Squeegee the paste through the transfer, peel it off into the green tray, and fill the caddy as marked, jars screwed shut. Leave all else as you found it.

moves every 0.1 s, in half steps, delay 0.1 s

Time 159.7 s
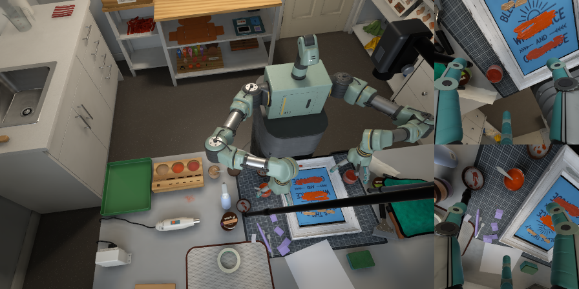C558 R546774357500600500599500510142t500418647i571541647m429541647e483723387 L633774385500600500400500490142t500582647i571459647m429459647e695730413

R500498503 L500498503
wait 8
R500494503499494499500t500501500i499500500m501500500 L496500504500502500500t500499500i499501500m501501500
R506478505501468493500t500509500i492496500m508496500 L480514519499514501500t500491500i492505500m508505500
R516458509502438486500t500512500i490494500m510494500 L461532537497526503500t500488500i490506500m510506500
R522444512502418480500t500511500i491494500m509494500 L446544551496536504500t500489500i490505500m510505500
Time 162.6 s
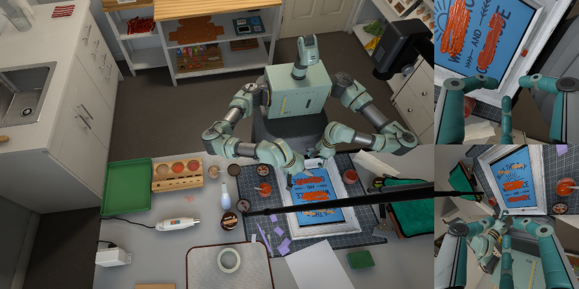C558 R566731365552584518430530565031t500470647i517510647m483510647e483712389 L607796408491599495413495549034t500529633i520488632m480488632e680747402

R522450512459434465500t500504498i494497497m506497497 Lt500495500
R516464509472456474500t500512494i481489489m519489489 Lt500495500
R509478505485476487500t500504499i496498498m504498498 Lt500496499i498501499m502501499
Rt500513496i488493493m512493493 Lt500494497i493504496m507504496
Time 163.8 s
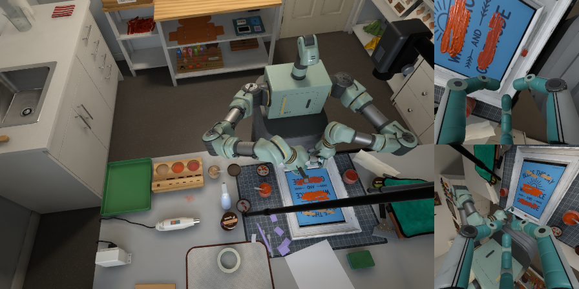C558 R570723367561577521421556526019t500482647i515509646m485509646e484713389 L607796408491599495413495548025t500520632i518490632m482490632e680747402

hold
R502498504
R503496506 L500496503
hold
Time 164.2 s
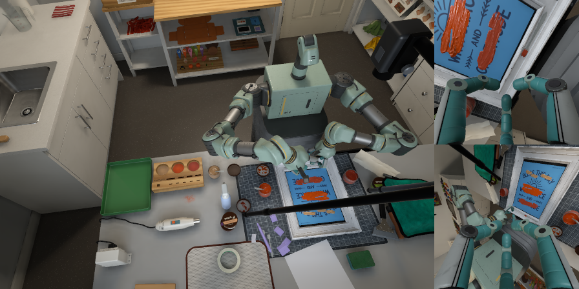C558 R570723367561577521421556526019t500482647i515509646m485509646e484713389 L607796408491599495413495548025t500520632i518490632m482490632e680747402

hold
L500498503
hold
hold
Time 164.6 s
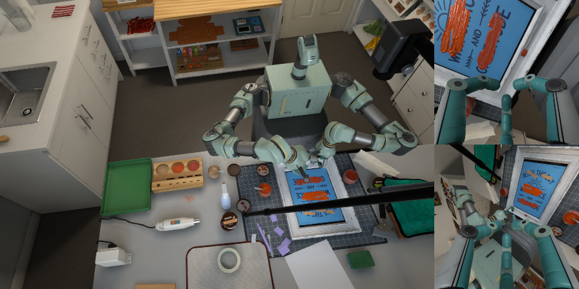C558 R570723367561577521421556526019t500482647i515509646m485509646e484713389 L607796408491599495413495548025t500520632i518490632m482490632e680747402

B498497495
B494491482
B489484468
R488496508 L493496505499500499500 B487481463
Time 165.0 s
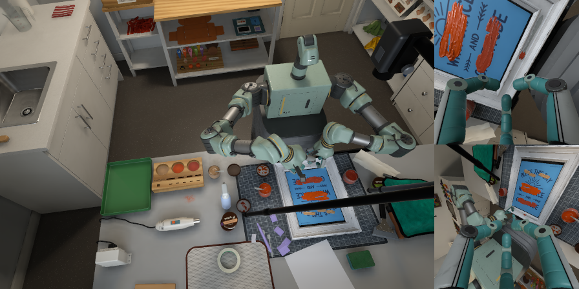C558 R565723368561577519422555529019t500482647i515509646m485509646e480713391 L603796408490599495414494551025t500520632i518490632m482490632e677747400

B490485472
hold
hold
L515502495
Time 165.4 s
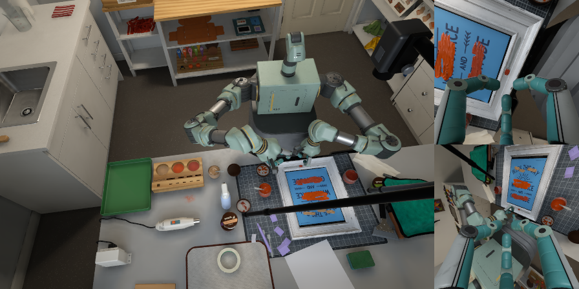C558 R549722373563576514425557533019t500482647i515509646m485509646e467713403 L590796410491600495418496557025t500520632i518490632m482490632e664747396

hold
hold
hold
hold
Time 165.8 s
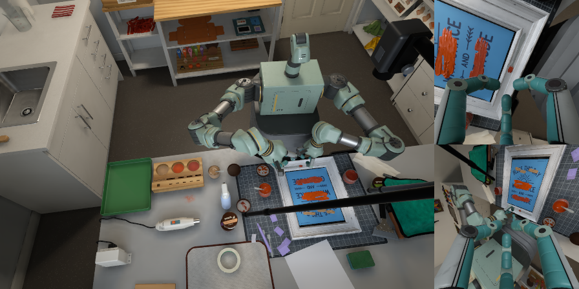C558 R552723372562577515424555533019t500482647i515509646m485509646e468713402 L592796409491599496418495557025t500520632i518490632m482490632e665747396

hold
R506498500
hold
hold
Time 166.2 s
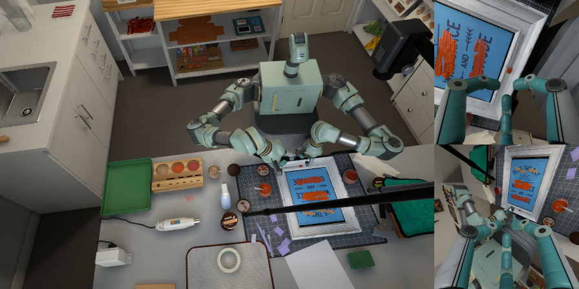C558 R551723372563577515424556533019t500482647i515509646m485509646e468713402 L592796409491599496418495557025t500520632i518490632m482490632e665747396

hold
hold
hold
hold
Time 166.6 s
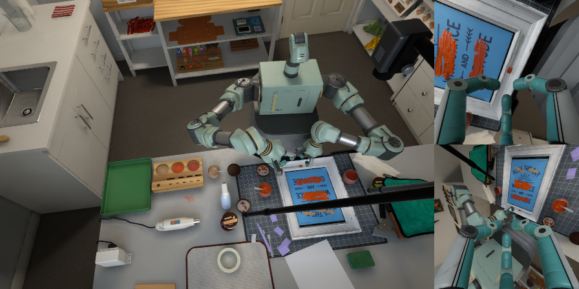C558 R551722372563577515424556533019t500482647i515509646m485509646e468713402 L592796409491599495418495557025t500520632i518490632m482490632e665747396

hold
hold
L500516503
L500536500
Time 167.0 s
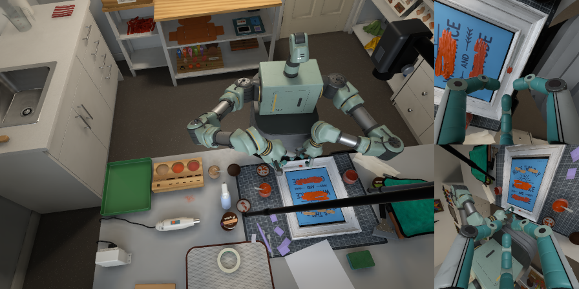C558 R551722372563577515424556533019t500482647i515509646m485509646e468713402 L592796409491599495418495557025t500520632i518490632m482490632e665747396

L500550500
L500552500
L499552501
L500550503
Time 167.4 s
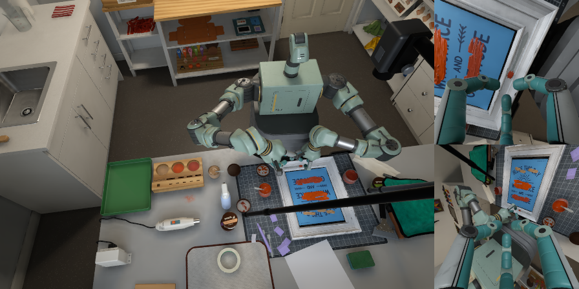C558 R551723372563577515424556533019t500482647i515509646m485509646e468713402 L592805409491599496418495557025t500520632i518490632m482490632e665752397

L500546500
L500540500
L500532500
L499524501
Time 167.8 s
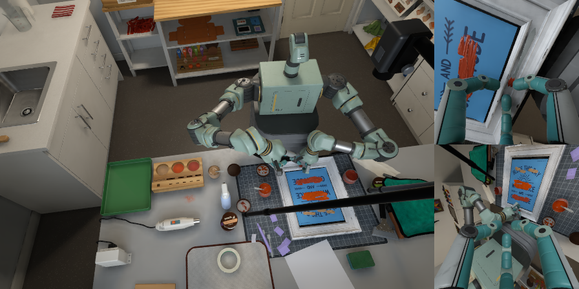C558 R551723372563577515424556533019t500482647i515509646m485509646e468713402 L592814409491599496418495557025t500520632i518490632m482490632e666757399

hold
L500504503
Lt500501501
hold
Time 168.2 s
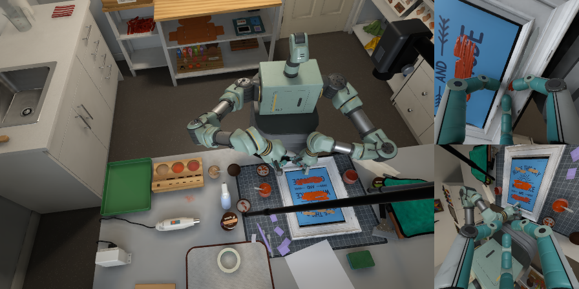C558 R551722372563577515424556533019t500482647i515509646m485509646e468713402 L591816409490599496418494556024t500520632i518490632m482490632e666759400

hold
L489502503t500502501m499500501
L479502502499502499500
L469500501
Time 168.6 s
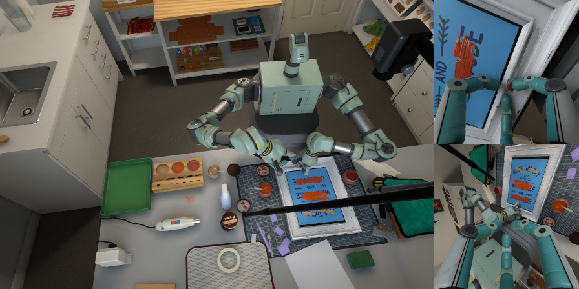C558 R551722372563577515424556533019t500482647i515509646m485509646e468713402 L591816409490599496418494556024t500519632i518490632m482490632e666759400

L468500503
L469500501t500503502m499500502
L472500501
L476500503t500504502
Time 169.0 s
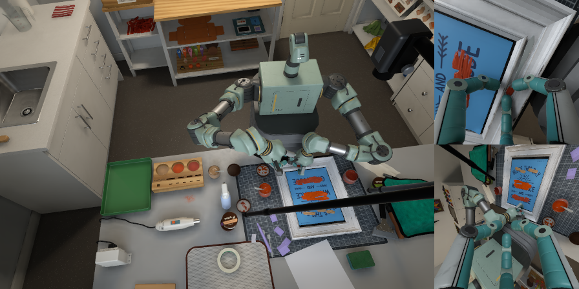C558 R551723372563577515424556533019t500482647i515509646m485509646e468713402 L586815408491599496418495557024t500519632i518490632m482490632e660760397

L480500504
L487502505
L493502505500502500500
L496500504t500504502
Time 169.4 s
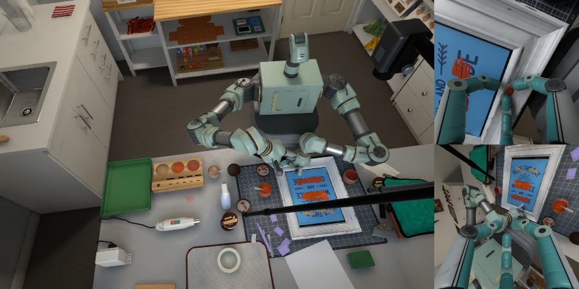C558 R551723372563577515424556533019t500482647i515509646m485509646e468713402 L583815408491599496418495557025t500520632i518490632m482490633e656760395

L496498504
L497494506497500503500
L499492504496500504500
L500490506493500510500t500503501m501501500
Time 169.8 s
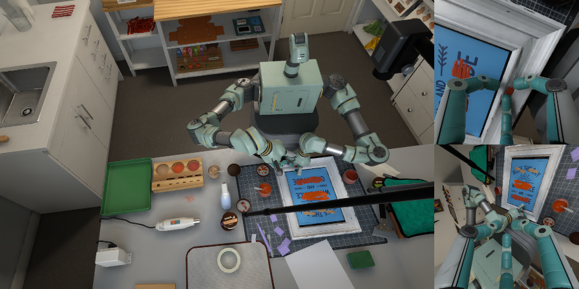C558 R551723372563577515424556533019t500482647i515509646m485509646e468713402 L582815408490599495418494557026t500522634i518490632m481489634e656760395

L502490504492500515500m501501499
L503488503491500519500t500498499e538520524
L501488501491500519500m501501498
L501488501492500517500t500497498
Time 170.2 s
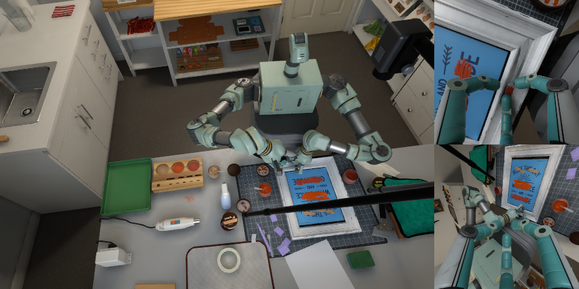C558 R551722372563577515424556533019t500482647i515509646m485509646e468713402 L582813408481598491419489557027t500523634i518490632m481489634e660761398

L500490503494500513500t500498499m502501498
L500492503
hold
Lm502502499
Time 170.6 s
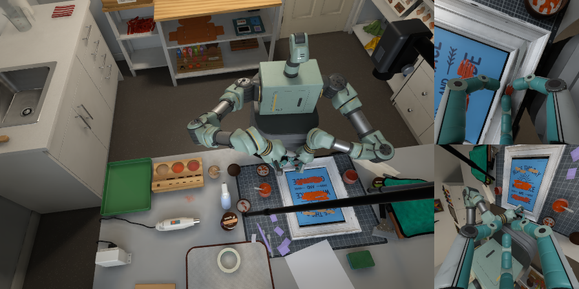C558 R551722372563577515424556533019t500482647i515509646m485509646e468713402 L582812408474596488420485558025t500520632i518490632m482489632e665764401

hold
hold
L499494501
L496490502
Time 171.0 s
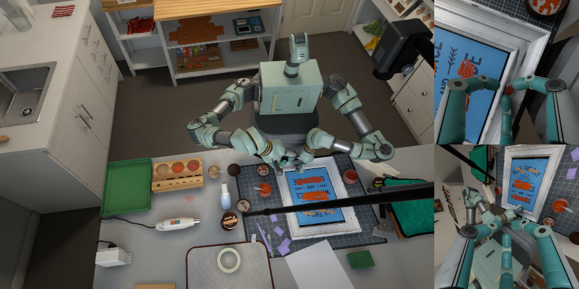C558 R551722372563577515424556533019t500482647i515509646m485509646e468713402 L582812408474596488420485558025t500520633i518490632m482489632e665764401

L496486502500502500500
L496486502
L496490502m502503499
hold
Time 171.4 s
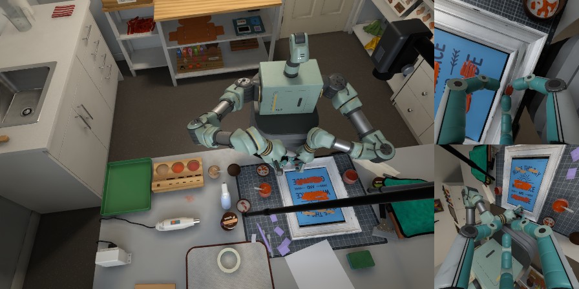C558 R551722372563577515424556533019t500482647i515509646m485509646e468713402 L582810408474596488420486558025t500520633i518490632m482489632e665762400

hold
hold
L496492499499502501500
L496486499499504501500
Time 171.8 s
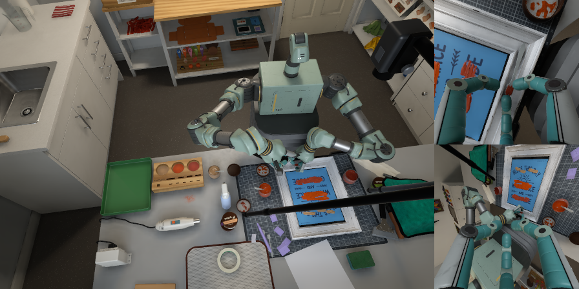C558 R551722372563577515424556533019t500482647i515509646m485509646e468713402 L582810408474596488420486559025t500520633i518490632m482489632e665762400

L496486499m503504499
hold
L496496502
L496498502500500500500
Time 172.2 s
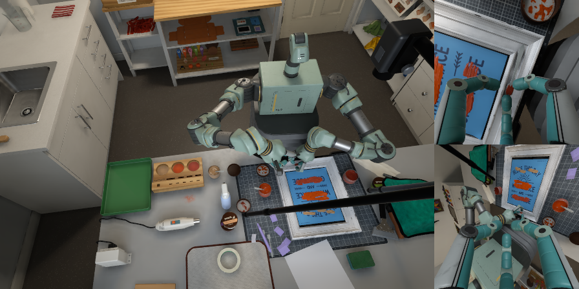C558 R551722372563577515424556533019t500482647i515509646m485509646e468713402 L582808408473596488421485560025t500520633i518490632m481490633e665761400

Lm503503499
hold
L494492497500506500500m504504499
L493488493500512500500
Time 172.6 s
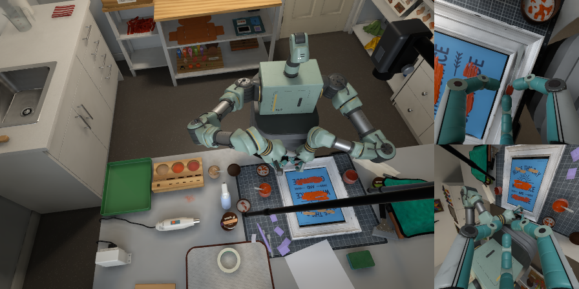C558 R552722372562577515424556533019t500482647i515509646m485509646e468713402 L582808408473596488421485560025t500520633i518490632m481489633e664761399

L493488493500512500500
L496494496
Lm500499500
Lm498497500
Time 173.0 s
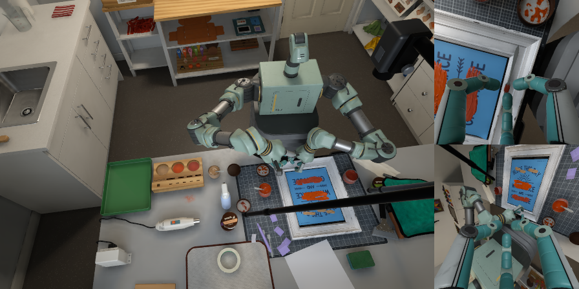C558 R551723372563577515424556533019t500482647i515509646m485509646e468713402 L580806406473596490425485565022t500520633i518490632m485493632e664759399

hold
hold
hold
L509506505504494490500
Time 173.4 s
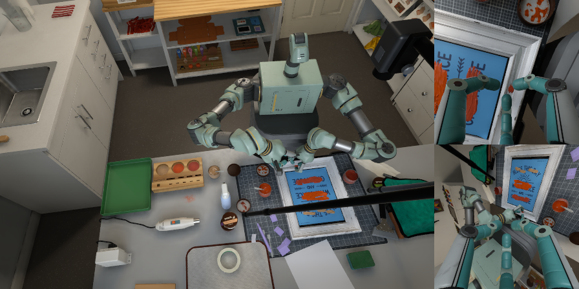C558 R551722372563577515424556533019t500482647i515509646m485509646e468713402 L581806406473596490425485565024t500520633i518490632m483490632e664759399

L519514509509490481500
L527520511510488474500
L527518511510488474500
L519512509508490480500
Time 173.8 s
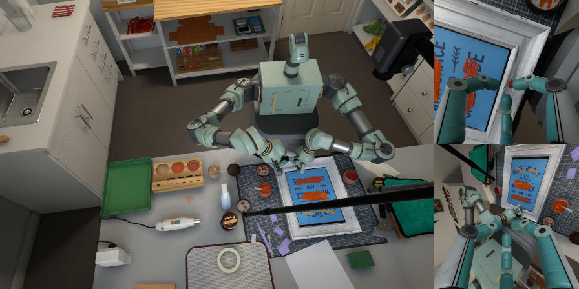C558 R551723372563577515424556533019t500482647i515509646m485509646e468713402 L584809408484599493420491560024t500520633i518490632m483490632e662758397

L509504505
hold
hold
hold
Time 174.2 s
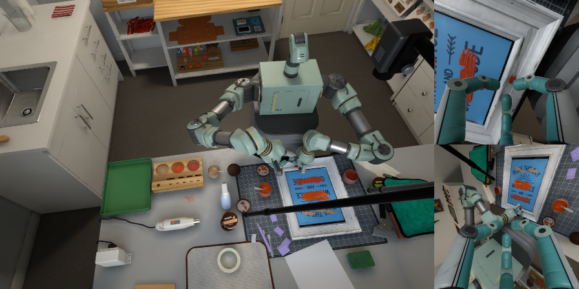C558 R551723372563577515424556533019t500482647i515509646m485509646e468713402 L586811408491599496418495557024t500520633i518490632m483490632e659757396

L499512501
L496526502
L497530503
L499522501
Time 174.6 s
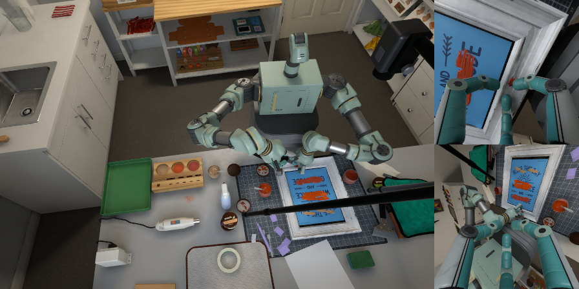C558 R551722372563577515424556533019t500482647i515509646m485509646e468713402 L586814408491600496418495557024t500520633i518490632m483490632e659758396

L499512501
L500506503
Lt500501501
Lt500502501
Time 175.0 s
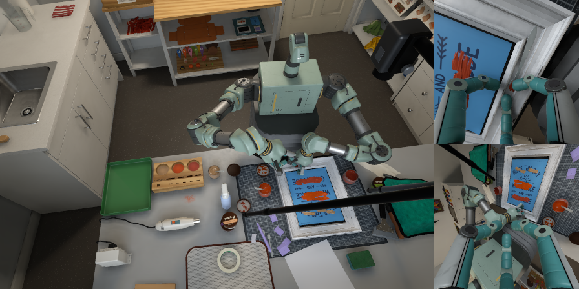C558 R551722372563577515424556533019t500482647i515509646m485509646e468713402 L585816408490599496418494557024t500519632i518490632m483490632e659760397

Lm499500501
Lt500503502
L493502505499502499500
L486500503m499499501
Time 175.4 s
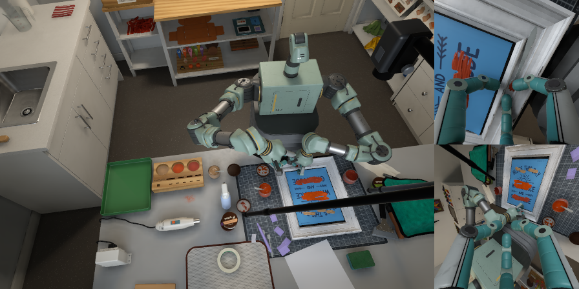C558 R551723372563577515424556533019t500482647i515509646m485509646e468713402 L585816408490599496418494556024t500519632i518490632m483490632e659760397

L482500502
L483500504t500504502m499499501
L489500503
Lt500504502m499500501
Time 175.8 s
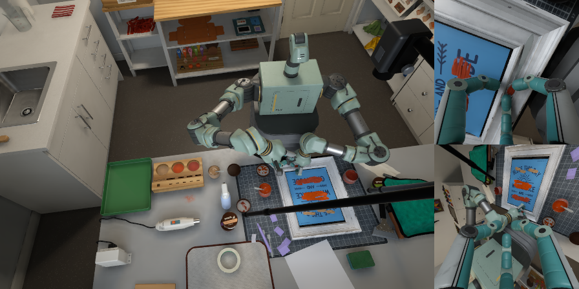C558 R551723372563577515424556533019t500482647i515509646m485509646e468713402 L583815408490599496418495557024t500519632i518490632m482489632e657760396

L499498504
L499496504t500504502
L499494504499500501500t500504502
L500492506497500506500
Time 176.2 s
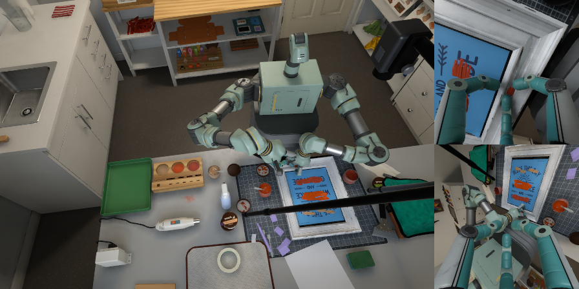C558 R551723372563577515424556533019t500482647i515509646m485509646e468713402 L582815408491599496418495557026t500521633i518490632m482489633e656760395

L502490504495500512500m501500500
L502490504492500515500t500501500
L503488503489500517500t500498498m501500499
L503488503491502519500t500497498
